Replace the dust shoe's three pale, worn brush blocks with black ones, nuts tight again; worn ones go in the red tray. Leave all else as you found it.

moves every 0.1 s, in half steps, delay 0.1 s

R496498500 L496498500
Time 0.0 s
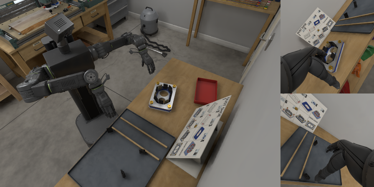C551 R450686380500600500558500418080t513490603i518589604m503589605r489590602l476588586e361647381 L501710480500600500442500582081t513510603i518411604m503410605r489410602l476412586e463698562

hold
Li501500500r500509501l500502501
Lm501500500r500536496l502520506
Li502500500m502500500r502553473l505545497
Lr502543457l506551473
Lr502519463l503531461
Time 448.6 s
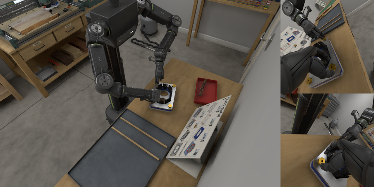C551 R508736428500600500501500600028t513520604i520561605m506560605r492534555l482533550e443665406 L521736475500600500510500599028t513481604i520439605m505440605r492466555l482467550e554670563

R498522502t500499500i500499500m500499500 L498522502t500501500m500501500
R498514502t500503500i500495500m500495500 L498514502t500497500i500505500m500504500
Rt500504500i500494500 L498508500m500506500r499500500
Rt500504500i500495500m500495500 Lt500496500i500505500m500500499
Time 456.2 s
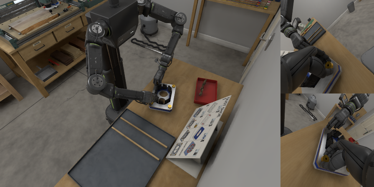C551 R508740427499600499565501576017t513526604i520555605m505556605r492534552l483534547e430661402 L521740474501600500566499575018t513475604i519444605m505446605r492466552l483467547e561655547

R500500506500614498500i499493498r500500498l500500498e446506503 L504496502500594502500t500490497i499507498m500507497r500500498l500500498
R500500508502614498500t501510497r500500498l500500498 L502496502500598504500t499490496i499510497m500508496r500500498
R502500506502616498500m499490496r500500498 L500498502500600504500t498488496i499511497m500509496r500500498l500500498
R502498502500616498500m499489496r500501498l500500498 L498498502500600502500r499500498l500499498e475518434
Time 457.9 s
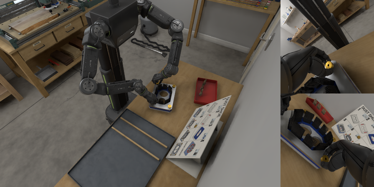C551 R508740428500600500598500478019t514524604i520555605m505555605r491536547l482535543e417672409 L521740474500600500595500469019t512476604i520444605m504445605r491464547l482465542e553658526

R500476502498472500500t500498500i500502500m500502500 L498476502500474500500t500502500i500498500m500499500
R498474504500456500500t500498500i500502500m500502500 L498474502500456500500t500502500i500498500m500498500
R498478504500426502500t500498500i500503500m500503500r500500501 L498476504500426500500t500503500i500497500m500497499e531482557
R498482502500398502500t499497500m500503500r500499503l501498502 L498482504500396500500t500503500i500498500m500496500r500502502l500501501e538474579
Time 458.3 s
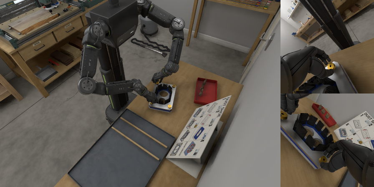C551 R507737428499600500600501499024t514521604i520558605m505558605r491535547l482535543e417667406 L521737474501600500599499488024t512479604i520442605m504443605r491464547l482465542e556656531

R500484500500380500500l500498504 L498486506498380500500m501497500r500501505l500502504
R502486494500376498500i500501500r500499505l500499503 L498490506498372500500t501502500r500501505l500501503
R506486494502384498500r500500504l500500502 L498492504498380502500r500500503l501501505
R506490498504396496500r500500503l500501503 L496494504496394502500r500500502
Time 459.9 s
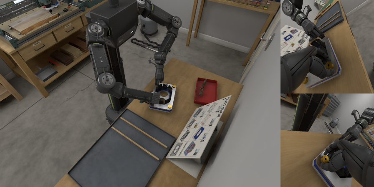C551 R508740428500600500502500600021t512522604i520556605m505555605r492534555l482533550e445662405 L521740474500600500510500599022t513478604i520443605m505444605r491466555l482467550e555670561

R498500502500510500500t500499500i500496500m501500500 L498500502500510500500i500504500
R498500502500524500500i500495500 L500500502500524500500t500501500i500504500m500499500
R498500502500550500500t501505499i499499499m500497498 L498500502500548500500t500496499i499501500m500504499
R498500502500576500500t501511498i499496499m499493498r500500498l500500498 L498500502500568500500t501490497i499504498m500507497r500500498l500500498
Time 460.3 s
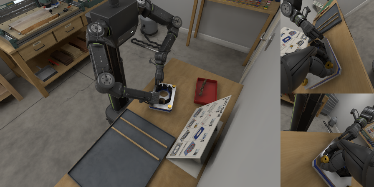C551 R508740428500600500512500599020t512521604i520553605m506555605r492534555l482533550e443662405 L521740474500600500520500598020t513477604i520445606m505444605r491466555l482467550e556668559

R498498500500586500500t502516496i499494498m499491497 L498498502500576500500t501484495i499507497m500509496l501500498
R500498500500584498500t501516496i499493498r500500497l500500498e442488487 L498498502500572502500t501487496i499506498m500507497r500500498
R498498502502576498500m500491497l500500498 L504498502502564500500m500507498r500500498l501499498e518380384
R498498502500576498500t500512497m500492498r500500498 L508498502502562498500r500500498
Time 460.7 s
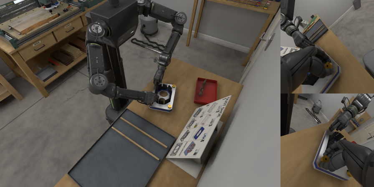C551 R508740428499600499553501585017t513524604i520553605m505554605r492534553l482533547e433661402 L520740475499600500557500582017t512475604i519447604m505445605r491466553l483467548e562652545

R498500502500586500500t501513496m500492497r500500498l501501498 L510498500500570496500t502486496m500508498r500500498l500500498
R498500504500598500500t501511497i499495498m499492497r500500498 L506496502500584498500i499506498m499509497r500500498l500500498
R500500506500606500500t502512497i499494498m499491496r500500498l500500498e450512505 L502496502500594504500t499487496i499507498r500500498e482556496
R500500506502610498500t503512497i499492498m499489496r500500498l500500498 L500496504500598506500i499508498r500500498l500500498
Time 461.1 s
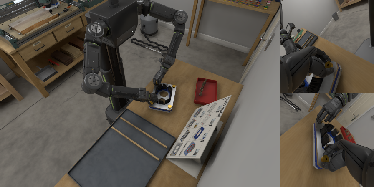C551 R508740428499600499586502550017t511525604i520554605m505555606r492534550l482534545e427658401 L521740474502600500584498554017t515474604i519445605m505444605r492466550l482467545e561652541

R500500506500612498500t503513496m499489495r500501498 L498498502500600504500
R500498502500606498500 L496498502500600502500
R500498500498586496500t504514495m500489495r500501499l500501499 L498498502500600502500t498487496r500499499l500499499e469516429
R500498500498560496500 L498496502500592502500
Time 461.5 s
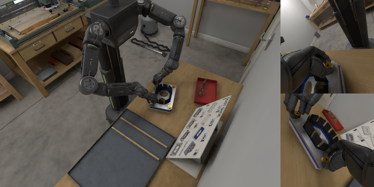C551 R508740429499600501600501498016t511524604i520552605m505554605r492534548l482534543e419668406 L521740474501600499600499504016t515475604i519446605m504445605r492466549l482466544e557657534

R498498500498534498500 L498496502502574500500
Rm499489496r500501499 L498498502502552500500e479494452
L498498502502530500500t497486495i500506498r500499499l500499499
hold
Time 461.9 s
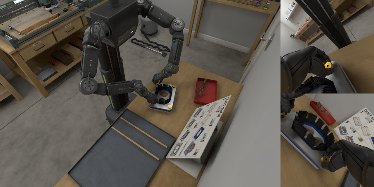C551 R508740428500600501599500484016t512524604i520552605m505554605r492535547l482535543e418671408 L522740474500600500596500471016t514475604i520447605m504446605r492465548l482465543e554656526

R498498502498502500500
hold
hold
Rt502513497i498495498m500490496r499501499
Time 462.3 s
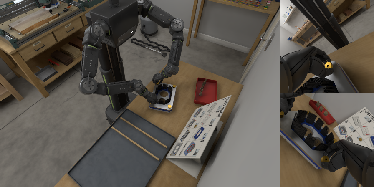C551 R508740428500600500599500483016t513524604i520552605m505554605r492536547l482535543e418671408 L522740474500600500595500469016t513475604i520447605m504445605r492464547l482465542e553656525

Rt501510498i499496499m500492497
hold
Rt501506498i500497499m500495498 Lt499491497i499503499m500505498
Rt500501500i500499500m500499500 Lt500498500i500501500m500501500
R498496502500496500500t500499500i500501500m500501500 L496494502500498500500t500501500i500499500m500499500
R498490502500492500500t500499500i500501500m500501500 L496488502500492500500t500501500i500498500m500498500
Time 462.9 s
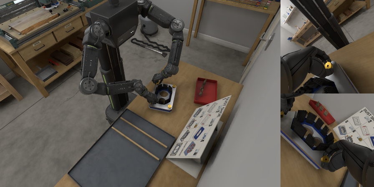C551 R508740428500600500599500483019t512522604i520554605m505555606r491536547l482535543e418671408 L521740474500600500595500469019t514477604i520447605m504445605r492464547l482465542e553656525

R498484502500482500500t500498500i499502500m500502500 L498482502500484500500t500501500i500497500m500498500
R498476502500470500500t500497500i499502500m500502500 L500476504500470500500t499501500i500497500m500497500
R498474502500450500500t500496500i500504500m500503500 L500474504498450500500t499502500i500497500m500497500
R498478502500422502500t500498500i500504500m500503500r500500501l500500501 L500478504498422498500r500500501l500500501e533478561
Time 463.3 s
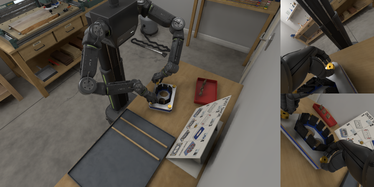C551 R508737428500600500600500497025t512520604i520557605m505558606r491536547l482535543e418667406 L521737474500600500598500482024t513479604i520443605m505442605r492464547l482465542e556654529

R500482500500400502500m500502499r501498505l500499503e547422459 L500482502498398500500i500498500m500498500r500500503l500501503e535474571
R500486496500388500500r500499503e559428465 L500488502500382500500t500501500i500498501r500501503l501503503
R502486492500386498500i500501500r500499505l501498504e560450477 L500490502498376502500m501499500r500502505l500501503
R504488494502400496500r500499504l500500503e552478491 L498492502498392502500t500501500r500501504l501502503
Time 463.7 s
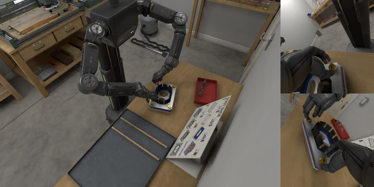C551 R507736428498600499587503550028t512519604i520560606m505560605r492535551l482534546e425657401 L522735474502600501593498538028t513481604i520440606m505440605r492466551l482467546e561649539

R504490498504424496500r500499504 L496494502498420504500r500500504
R502492504504446498500l500500501 L494496502498446504500r500500502l501501502
R500496502504462498500l500500501 L494498502498460502500r500500502
R500498502502468500500r500500501 L496500502498468500500
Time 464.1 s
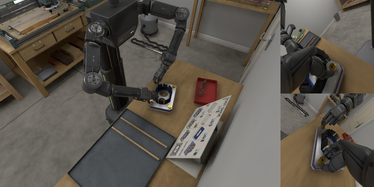C551 R508735428500600500564500577029t512519604i520560606m505560605r492534555l482534549e430657401 L521735474501600500572499569029t513481604i520440606m505440605r492466555l483468548e562641538

R500498502500470500500 L494498506500472502500l500500501e495458466
R500500502500472500500 L494498506500472502500e502502508
R500500504500472500500 L496498504500470502500l500499501
R500500504500472500500 L498500504500468500500e509570572
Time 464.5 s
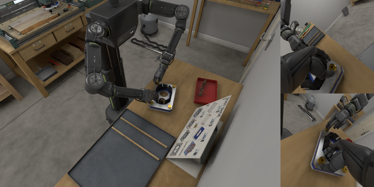C551 R508735427500600500551500586029t512519604i520560606m505560605r492534555l482534549e432658401 L521735474500600501561500579029t513481604i520440606m506440605r492466556l482468549e562639537

R498498504500470500500 L502500502498466498500
R498504502498446500500 L498506502498444498500
R498510502498416500500e574510517 L500512500500412498500
R500518502500414500500e582508518 L506518502498410498500
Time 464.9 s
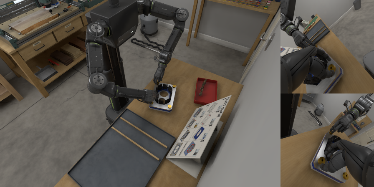C551 R508736428500600500528500596029t512519604i520560606m505560605r492534555l482534549e438659402 L519736474499600501539499592029t513481604i520440606m506440605r492466556l482467550e562655551

R500522502 L512522504498432498500
R500522502500468502500 L510522504
R498518502 L504520502498484498500
R498512500 L500514500
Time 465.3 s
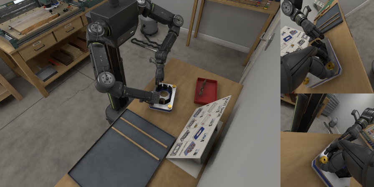C551 R508739428500600500502500600029t512519604i520560606m505560605r492534555l482534549e445661404 L521739475500600500511500599029t513481604i520440606m506440605r492466556l482467550e557667559

Le488520510
Rt500502500i500497500m500498500l501499501 Lt500498500i500504500m500502500e484526516
Rt500505500i500494500m500495500 Lt500495500i500506500m500505500
R500500504 L498500500i500507500m500505500
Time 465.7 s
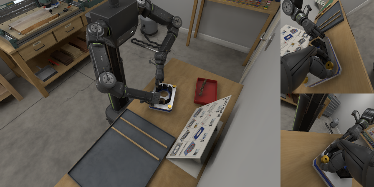C551 R508740428499600500501500600024t512521604i520557606m505558605r492534556l482533550e446661405 L521740474500600500510500600024t513479604i520443606m506442605r492466556l482467550e555670561

Rt500504500i500494500m501495500 Lt500496500m500505500
R498500502500502500500t500499500i500498500m501495500 L498500500500502500500t500496500i499501499m500500499
R498500502500512500500t501502499i500498499m500499499 L498500502500514500500t500499500i499504499m500502499
R498500502500528500500t501509497i499495498m499497498r500500498l500500499 L498500502500528500500t500492498i499507498m500504498r500500499l500500499
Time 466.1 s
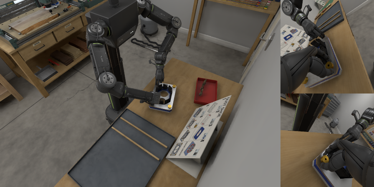C551 R508740428499600500503500600020t512521604i520554606m506555606r492534556l482533550e446661405 L521740474500600500511500599020t513477605i520445606m506444605r492466556l482467550e555671561

R498500502500556498500t502516496i499493498m499495498l500500498 L498500502500552500500t501487496i499510498m499508498r500500497l500500498
R498498502500580498500t502517496i499492498m500493498r500500497 L496500502500572500500t501485495i498511497m499508497
R498498502500592498500t501511498i499495499m500496499l501500498e434486483 L498498504500582500500t501484495m500508497l501500498
R498498502500594498500t501512497i499494498m500495498r500500498l501501498 L502498504500580500500r500500498l501500498e530384391
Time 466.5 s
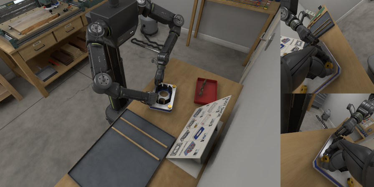C551 R508740428499600499536501593017t512524604i520553605m505554605r492534553l482533548e438660403 L520740474500600500543500590016t511476604i520449605m505446605r492466553l482467548e560660553

R498498502500594498500t502514495i499493497m500493497r500500498 L508498502500578498500t503484495r500500498e514424418
R498498502500598500500t502515495r500500498l500500498 L510498502500580498500t504484495r500500498l500500498e499480454
R498500504500602500500i498492498r500500498l500500498e456488493 L506498502500586500500e488522478
R500500506502604500500t503512497r500500498e444520507 L502498502500592504500r500500498l500500498
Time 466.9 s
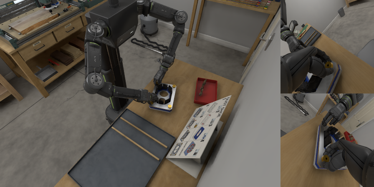C551 R507740428499600499578502563016t511527603i521554605m506557606r492534550l482533545e430657401 L521740474502600501576498565016t514475604i520447606m506445605r492466551l483467545e561652543

R502500508502606498500i498490497r500500498l500500498 L500498502500594504500t500486495i498511496r500500498
R502500504500610498500 L500498502500596504500
R500500500498608498500t505512496i499492497r500501499l500501499 L498498502500598502500
R500498498498590498500t506513496i499493498m499490496r500501499 L498498502500600502500t499486496m499508498r499499499l500499499e471514431
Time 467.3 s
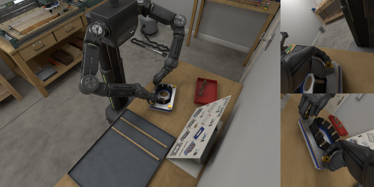C551 R508740429498600501599502513016t510525604i520552605m506556605r492534548l482534543e421665404 L522740474501600500598499520016t514475604i520447606m506445605r492466549l482467544e558658538

R500498498498566496500 L498498502500596500500
R500498498498540498500 L500498502500578500500e475494432
L500498502502556500500
Rt503513496r500501499l500501499 L500498502502534500500t498485495i499510497r500499499l500499500
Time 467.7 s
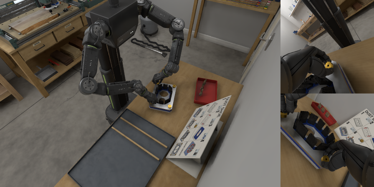C551 R508740428500600501599500484016t514525604i521553605m505555605r492534548l482535543e418670408 L522740474500600499597500476016t514475604i520447605m505446605r491465548l482466543e554658528

Rt501511497i498494498m500493497
Rt500508498i498495499m500494498
Rr499501500
L498498502
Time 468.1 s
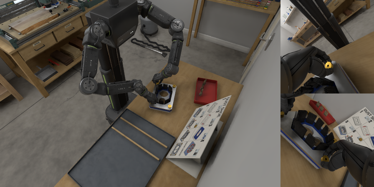C551 R508740428500600500599500483017t514525604i520554606m505555605r492535547l482536542e418671408 L522740475500600500595500469016t513475604i521448605m505446605r491465547l482465543e553657526

Ri499494498
Rt501511497i499493498m499493497
Rt501513496m499492497
Rt501514495i499492497
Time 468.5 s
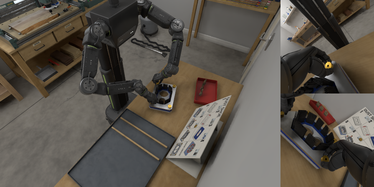C551 R508740428500600500599500483017t514525604i520553605m505555605r491536547l482536542e418671408 L522740475500600500595500469016t513476604i521448605m505446605r491465547l482465543e553657526

Rt500513496i499493498 Li498508498r500499499
Rt500506498i499497499m500496498 Lt500493498i499504499m500503499
Rt500499500i499500500m501500500 Lt500501500i500500499m500499500r500501500
R498494502500496500500t500499500i500501500m500501500 L498494502500496500500i500499500r500501500
R498488502500490500500t500498500i500502500m500502500 L498488502500490500500t500501500i500498500m500498500
R498480502500478500500t500498500i500502500m500502500 L498480502500478500500t500501500i500498500m500498500
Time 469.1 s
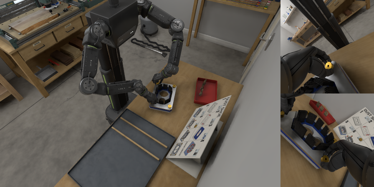C551 R508740428500600500599500485020t514523604i520555606m505556605r491536547l482536542e418670407 L522740475500600500595500470020t513478604i521446606m505444606r492465547l482465543e554657526

R498474502500466500500t500497500i500503500m500503500 L498476502500466500500t500503500i500497500m500497500
R498476502500442500500t500497500i500503500 L498476504500442500500t500504500i500494500m500496500r500500503l500501503e527480549
R498480504500416500500i500504500m500502500r500500501l500499502 L500480504498414500500t500503500r500501503e531482563
R500484500500396500500t499498500r501497503l500499503 L500484502498392500500i499497500r500501506l501502503e536472579
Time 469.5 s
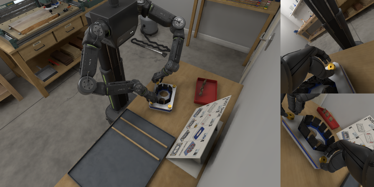C551 R507737429499600500599501511027t514520604i520559606m505559605r491536547l482535543e419664404 L521736474501600500600499496028t513481604i521441606m505440606r492465550l482466545e557654532

R502486494500386500500i500501500r500498505l501498505 L500488502498380500500l501501504
R504486492500386498500r500499503l500499502 L498490502498378502500r500500504
R506488496502398496500r500500502l501498503 L496492502498392502500
R506490502504416496500r500500502 L496494502498412502500l500500501
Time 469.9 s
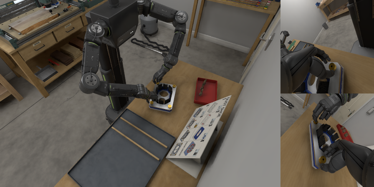C551 R508735428498600498577502564029t513519604i520560606m505560605r492534552l482533547e427656400 L522735474502600501583498555029t513482604i520440606m505439606r492466555l482467549e562648542

R502494504504430498500l501499502 L494496502498428502500r500500501l500500501e508446488
R500498504504438500500r500500502 L492498504498438504500
R500500502502440500500r500500502l500500501 L488498502498440504500e499556562
R500506504500422500500e564512513 L490504504498422504500
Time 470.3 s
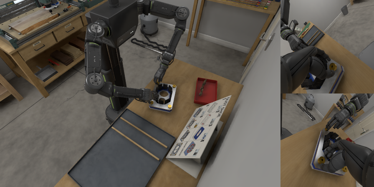C551 R508735427500600500549500587029t513519604i520560606m505560605r492533554l482532549e433658401 L521735474501600501558499581029t513482604i520440606m505439606r492466555l482467550e563645543

R500510504500400500500 L498512502498396500500
R500516504500410500500l500501501e584506518 L510518502496402498500
R500522502500440500500 L514524502496430496500
R500522500 L512522502
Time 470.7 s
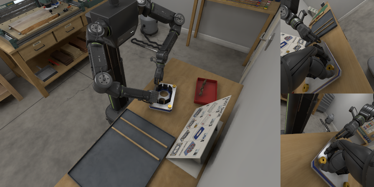C551 R508737428500600500506500600029t513519604i520560606m505560605r492533555l482533550e444660404 L521737475499600501516499599029t513482604i520440606m505439606r492466556l482467550e557666559

R498520500 L504520500
Le488520508
Le486522512
Rt500501501i500497500m500498500 Lt500498500i500503500m500502500e482526516
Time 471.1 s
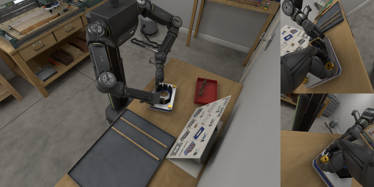C551 R508740428500600500502500600029t513519604i520560606m505560605r492533555l482533550e446661405 L521740474500600500510500599029t513482604i520440606m505440605r492466556l482467550e555670561

Rt500504501i500494500m500495500 L500502502t500495500i500506500m500505500
Rt500505500i500494500 L500502500i500506500
Rt500506500i500494500m500495500 Lt500496500i500506500m500505500
Rt500506500i500498500m500495500 Lt500496500i500501499m500501499
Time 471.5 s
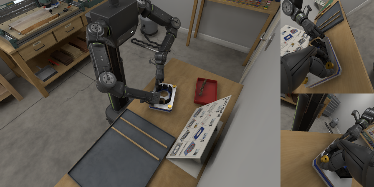C551 R508740428500600500502500600020t513522605i520555606m505555606r492533555l482533550e446661405 L521740474500600500510500599020t513478604i520445606m505444606r492466556l482467550e553672562

R498500502500512500500t500503499i499497499m500498499 L498500502500512500500t500498499i500503499m500502499
R498500502500528500500t500509497i499494498m500496498r500500499l500500499 L498500502500528500500t501491497i499506498m500505498r500500498l500500499
R498500502500556500500t501515495i498491497m500493497r500500497l500500498 L498500502500552500500t501486496i499509498m500508498l500500498
R498500502500580500500t502517495i499491497m500493497l501500498 L496500502500572500500t501485496m500508497r500500497l501500498
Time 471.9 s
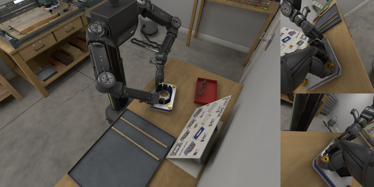C551 R508740428499600500514500599018t512524604i520553605m505554605r492534554l482533549e443661404 L521740474500600500522500598017t513476604i520447605m505445605r492466554l482467549e555669560

R500498502500598500500t502517495i499491498m500492497l501500498 L498498502500586500500i499508498m500508497l501500498
R500498502500606498500t502516495r500500498l501500498e434480483 L504498502500590500500t501485495r500500498l501500498e534406409
R498498502500608498500t502517495r500500498 L508498500500590498500t502484495i499505498r500500498
R498500502500608498500i498492497r500500498l500500498 L508498500500590500500m500508497r500500498l500500498
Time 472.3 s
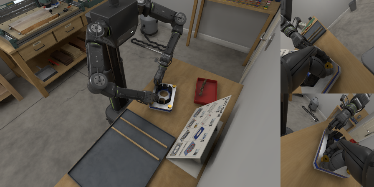C551 R508740428499600499562502578016t512525604i521553606m506555605r492533551l483533547e433658401 L521741475501600500563499577016t513475604i520448605m505445605r492466552l483467547e561656548

R498500504502608498500t503516495i498491497r500500498l500500498e450502499 L504498500500592502500
R500500506502606498500e438534513 L502498500500596504500t499487496i498509497r500500498l500500498
R502500506502608498500t504514496i498490497m499490496r500501498l500500498 L500498500500598504500
R502500504500612500500 L498498500500598502500
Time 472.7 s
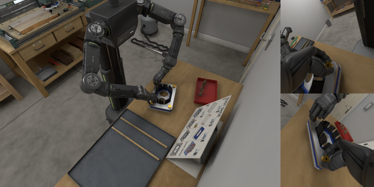C551 R508740429499600500594501534016t511525604i521552606m506556606r492534549l482533545e424661402 L522741475501600500592499538016t515474604i520447605m505445605r492466549l482467544e559658542

R502498500498600498500t506515495m499490496l500501499 L498496500500598502500r500499498l500499499
R500498498498580496500 L498496502500598502500e471504423
R500498498496552496500i498493498m499490496r500501499l500501499 L498498502500588500500
R498498500498528498500 L498498500500568500500
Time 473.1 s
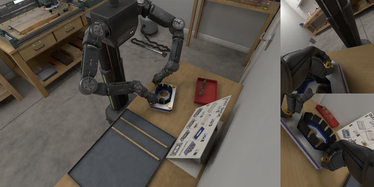C551 R508740429500600501599500488016t513525604i520552606m505554605r492534548l482534544e418670407 L522740475500600499599500488016t515475604i520447605m505446605r492465548l482466543e555660532

L498498502502546500500t497486496r499499499l500499499e483494456
Rt502514496m500493497r499501499l500501500
Rt502511497i499494498m500494498
hold
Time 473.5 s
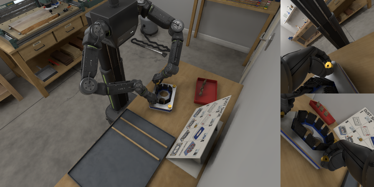C551 R508740428500600500599500483016t514524604i520553606m505554605r491536547l482535543e418671408 L522740475500600500595500469016t514475604i520448605m505446605r491464547l482465543e553659527

hold
Ri499493498
hold
Lt497486495i499507498r500499500
Rt501508498i499495498m500495498 Lt498490497i499505499m500506498
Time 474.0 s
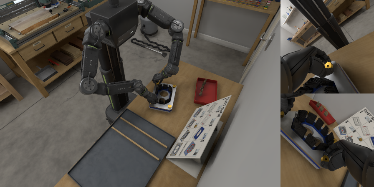C551 R508740428500600500599500483017t514525604i520553606m505554605r491536547l481535543e418671408 L522740475500600500595500468016t514475604i520448605m505446605r491464547l482465543e553659527

Rt500502500i500499500m500499500 Lt499497499i500502499m500502499r500500499
R498498502500498500500t500499500i500501500m500501500 L498496500500498500500t500501500i500499500m500499500r500501500
R498492502500494500500t500499500i500501500m500501500 L498490500500492500500t500501500i500499500m500499500
R500484502500486500500t500498500i500502500m500502500 L498484502500486500500t500502500i500498500m500498500
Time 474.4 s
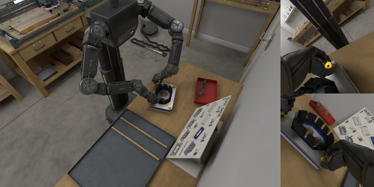C551 R508740428500600500599500484020t514523605i521555606m505556606r491536547l481535543e418671408 L522740474500600500595500469019t514477604i520446605m505444605r491465547l482465542e553659527

R500478502498472500500t500498500i500502500m500502500 L498478502500472500500t500502500i500498500m500498500
R498474502500456500500t500495500i500506500m500505500r500500501l500500501 L498474504500456500500t499504500i499495500m500496500r500500501l500500501
R498478502500428502500t500497500m500503500r500499503l500498502 L500478504498426500500l500501504
R500480502500404502500t499498500i499503500l501498505e543420459 L498482504498402500500t499502500r500501505l500501503e533482577
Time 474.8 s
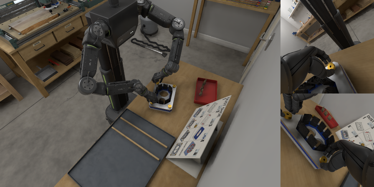C551 R508737429499600500600501505028t514519605i521560606m505560606r491535548l481535544e419665405 L521737474501600500599499489027t514481604i520441605m505441605r491465548l481466544e556657532

R500484498500390500500r500499505l501499503 L498486504498386500500t499501500r500501504l501502503e534476581
R502486492500388498500 L500490504500380500500l501501504e529466571
R504488492502390498500r500500503l500500501 L498492502498382502500r500500502e525456552
R504490496504396498500l500500501 L498494502498390502500e521450532
